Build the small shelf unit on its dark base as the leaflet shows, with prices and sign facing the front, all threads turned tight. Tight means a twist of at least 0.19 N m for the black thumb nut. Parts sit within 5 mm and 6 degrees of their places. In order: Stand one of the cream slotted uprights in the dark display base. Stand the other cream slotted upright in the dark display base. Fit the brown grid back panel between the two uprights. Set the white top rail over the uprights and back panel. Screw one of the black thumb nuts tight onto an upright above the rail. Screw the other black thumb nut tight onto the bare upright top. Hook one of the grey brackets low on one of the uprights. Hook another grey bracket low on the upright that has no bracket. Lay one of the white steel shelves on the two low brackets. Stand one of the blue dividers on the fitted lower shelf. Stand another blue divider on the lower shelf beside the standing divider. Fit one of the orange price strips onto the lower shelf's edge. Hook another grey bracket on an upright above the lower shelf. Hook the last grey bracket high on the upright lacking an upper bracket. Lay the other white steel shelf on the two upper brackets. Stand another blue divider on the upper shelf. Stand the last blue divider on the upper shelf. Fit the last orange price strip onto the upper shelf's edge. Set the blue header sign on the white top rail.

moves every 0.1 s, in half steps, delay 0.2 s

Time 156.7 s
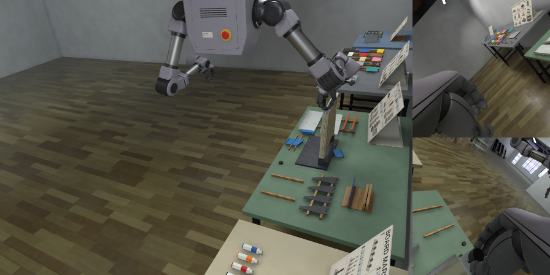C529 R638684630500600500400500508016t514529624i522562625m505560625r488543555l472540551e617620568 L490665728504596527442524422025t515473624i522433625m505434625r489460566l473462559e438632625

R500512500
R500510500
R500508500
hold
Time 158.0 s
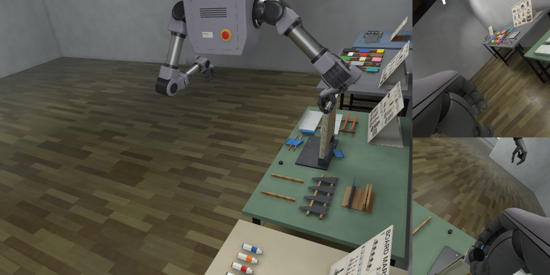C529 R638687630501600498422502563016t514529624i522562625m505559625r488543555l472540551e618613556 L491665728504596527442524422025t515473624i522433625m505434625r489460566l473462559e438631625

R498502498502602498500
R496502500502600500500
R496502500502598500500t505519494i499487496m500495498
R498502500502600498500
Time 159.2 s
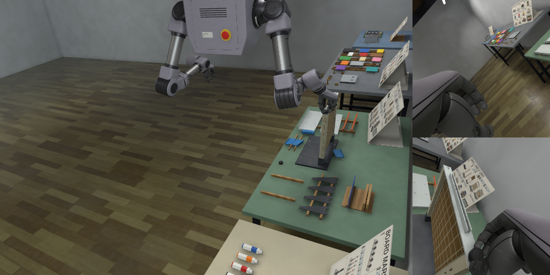C529 R638688629499600500599501516016t516529624i522562625m505559625r488543555l472540551e570631554 L490665728504596527442524422025t515473624i522433625m505434625r489460566l473462559e439632625

R498502502498612500500
R498502502498610500500t502519494i499486495
R498502502498592500500t501511497i499492497m500497499
R498502500498548502500t500501500i500499500m500499500
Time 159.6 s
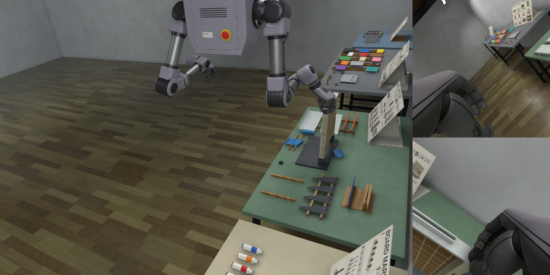C529 R638688629500600501580500441016t515529624i522562625m505559625r488543555l472540551e565640577 L490665728504596527442524422025t515473624i522433625m505434625r489460566l473462559e438632625

Rt501500500i500501500m500501500
Rt501500500i500501500
Rt501500500i500501500m500501500
R500500500t501499500i500501500m500501500
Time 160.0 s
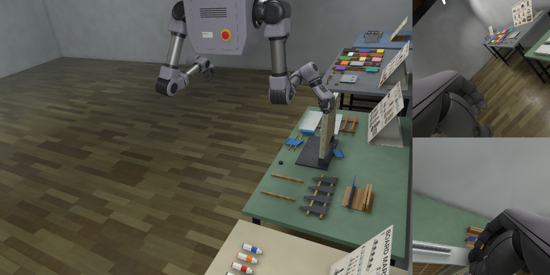C529 R637688629500600500558500419019t515527625i522563626m505560625r488543555l472540551e570641587 L491665728504596527442524422025t515473624i522433625m505434625r489460566l473462559e438631625

Rt501496500i500504500m500505500
Rt500492500i501509500m500510500r500498504l500498504
Rt500494500m500510500r500497506l500499504
Rt499497500i500504500r500498508l500499504
Rt499500500l500499505
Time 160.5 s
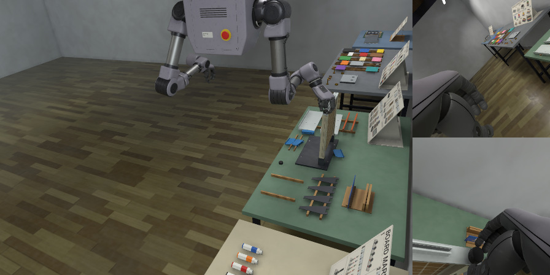C529 R637688629500600500558500419032t516522625i523570626m505568625r488542558l473539553e570641587 L490665728504596527442524422025t515473624i522433625m505434625r489460566l473462559e438632625

Rt500501500r500500504
Rl500499503
Rr500500502l500500502
hold
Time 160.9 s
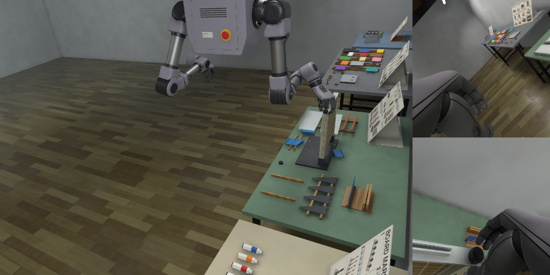C529 R637688629500600500558500419036t515521625i523572626m505572625r489540565l473538558e570641587 L490665728504596527442524422025t515473624i522433625m505434625r489460566l473462559e438632625

hold
R502500502500480500500
R504500502500458500500
R502500500500448500500
R502500500500442500500
R502500500500426500500
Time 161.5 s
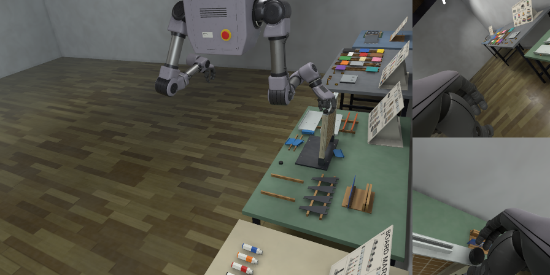C529 R638688630499600500569500428036t515521625i523572626m505572625r489540566l473538560e569641585 L490665728504596527442524422025t515473624i522433625m505434625r489460566l473462559e438632625

R502500500502406500500
R500500498502396500500
R500500500502392500500
R500500502502394500500
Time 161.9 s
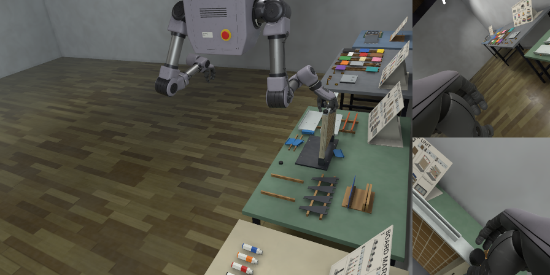C529 R638688630499600499597501474036t515521625i523572626m505572625r489540566l473538560e565638571 L490665728504596527442524422025t515473624i522433625m505434625r489460566l473462559e438631625

R500498500502392500500
R498498500502394502500
R498500500502394502500
R500500500502392502500
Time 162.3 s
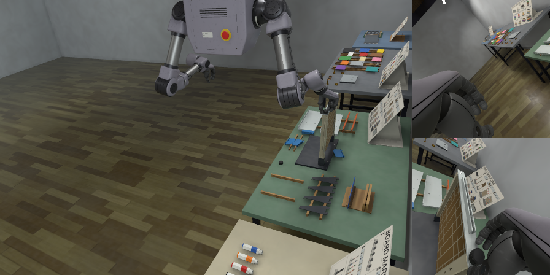C529 R638688630500600498586501551036t515521625i523572626m505572625r489540566l473538560e575628548 L490665728504596527442524422025t515473624i522433625m505434625r489460566l473462559e438631625

R500500500502398502500
R500498500502402502500
R500500500500406502500
R502500500498406502500
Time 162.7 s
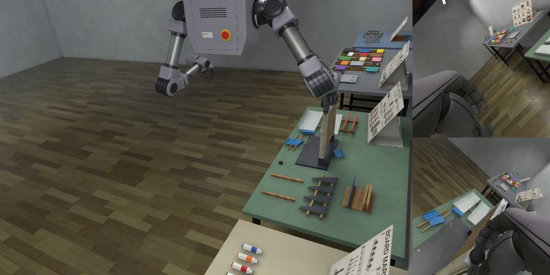C529 R638688630501600499527501596036t515521625i523572626m505572625r489540566l473538560e600611538 L491665728504596527442524422025t515473624i522433625m505434625r489460566l473462559e438631625

R500498502500400504500
R500496502500398504500t500504500i500496500m500497500
R498496502500392504500t500506500i499494500m500493500
R498498502500412504500i499494500
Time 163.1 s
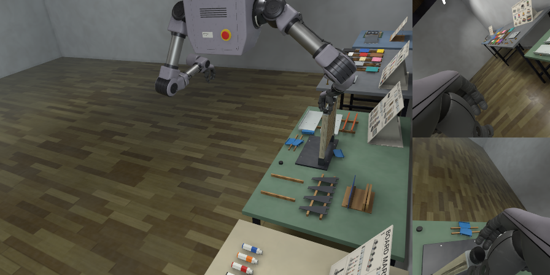C529 R638688630502600499459502591036t515521625i523572626m505572625r489540566l473538560e617603544 L491665728504596527442524422025t515473624i522433625m505434625r489460566l473462559e438632625

R498498502500450504500t500505500i499494500m500495500
R500498498498504502500t500505500i500495500m500495500
R500500498498560502500t500501500i500498500m500499500
R500502498498594500500t500507498i500496499m500497499r500500499l500500499
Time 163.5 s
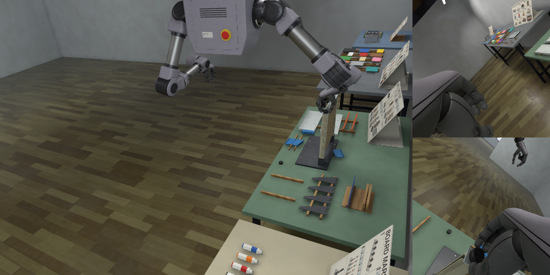C529 R638688630501600501415500553023t515527625i522565626m505565625r489540566l473538560e618613556 L490665728504596527442524422025t515473624i522433625m505434625r489460566l473462559e438632625

R500502500498604500500t501514495i499493497m500495497r500500497l500500497
R500500502500602500500t502515495m500494497
R500498500502598500500r500500497l500500498
R498498502504596498500t503515495i499493498m500493497r500500497l500500498
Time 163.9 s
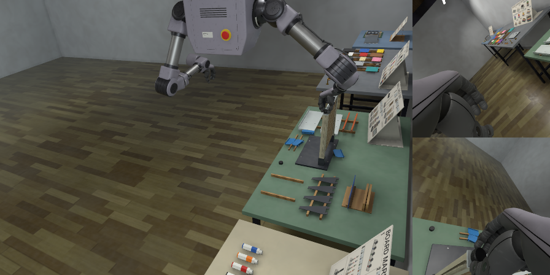C529 R638688630501600498456502590018t514530624i522563625m505563625r489540565l473538558e618604545 L491665728504596527442524422025t515473624i522433625m505434625r489460566l473462559e438631625

R500498502502600498500t503516495i499492498m500492497l500500498
R500498502502602498500i499491498m500491497r500500497l500500498
R502498502500608498500l500500498
R500498502500610498500r500501497l500501498
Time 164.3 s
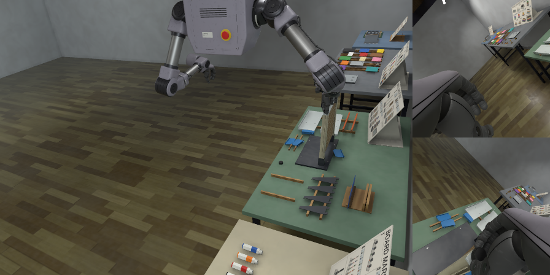C529 R638688630499600498524502597017t515531624i522563625m505564625r489540561l473538555e602610538 L490665728504596527442524422025t515473624i522433625m505434625r489460566l473462559e438632625

R502498502500608496500
R502498500498610496500m500492497r500501498l500501498
R500498500498612498500t502515496i499492498r500501498
R500498500500610498500
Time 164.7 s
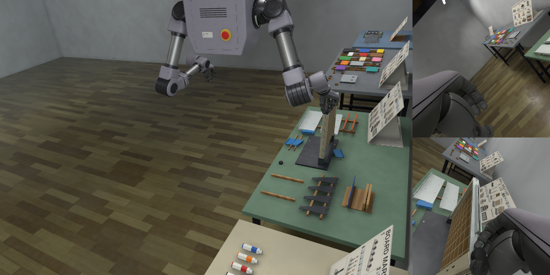C529 R638688630499600500585501553017t515530624i522562625m505563625r488541558l473539553e577626547 L490665728504596527442524422025t515473624i522433625m505434625r489460566l473462559e438632625

R500498500500610498500t501514496i499493497m500493497r500501499l500501499
R500498502498610500500t501513496
R500498502498608500500t502512497i500494498m500494498
R500498502498604500500t501509498i500496499m500495498
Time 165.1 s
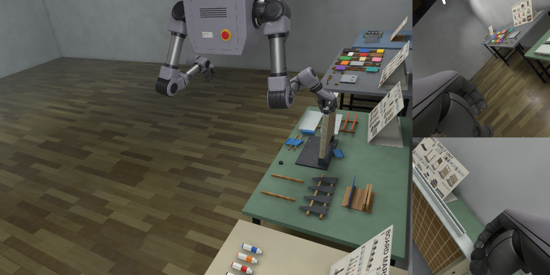C529 R638688629500600501597500476017t515530624i522562625m505563625r488542556l472539551e565638569 L490665728504596527442524422025t515473624i522433625m505434625r489460566l473462559e438632625

R500498500498572500500t501503500i500498500m500498500
R502498500498532500500t500500499i500501500m500501500
R500498500498510500500t500500499
hold
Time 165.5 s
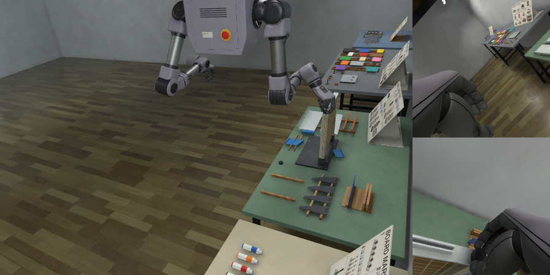C529 R638688630500600501562501421019t515529624i522563625m505563625r488543556l472540551e570641586 L491665728504596528442525422025t515473624i522433625m505434625r489460566l473462559e438632625

Rt500499500i500501500m500501500
Rt500497501i500503500m500503500
Rt500493501i501507500m500507500r500499503l500499503
Ri501507500r500499505l500499504
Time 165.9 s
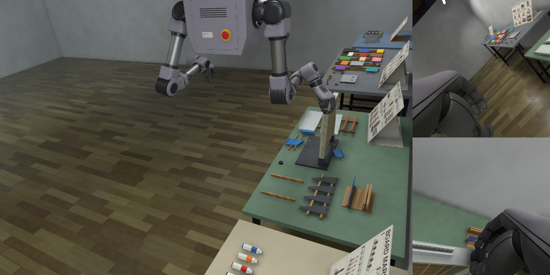C529 R638688630500600500558500419022t515528624i522564625m505565625r488543556l472540551e571641588 L490665728504596527442524422025t515473624i522433625m505434625r489460566l473462559e438631625

Rr500499505l500499504
Rr500499506l500499505
R500500498500494500500i500501500r500499505
R500500498500458500500r500499504l500499503
